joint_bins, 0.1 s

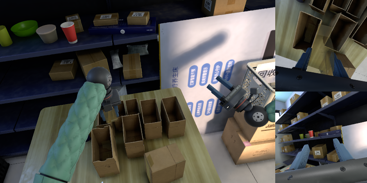R joints 101 11 -114 112 -38 -62 130, 700 304 389, 58 75 32, 78 -62 4, 62. L joints 118 98 -103 107 91 -105 -143, 527 744 335, 0 -1 -100, 46 -89 1, 48. Torso joints 646. Camera 25 492 979, 70 17 -69, 15 -99 -9

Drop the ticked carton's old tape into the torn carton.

126 127 129 128 127 122 126 143 129 133 129 125 125 127 113 87 128
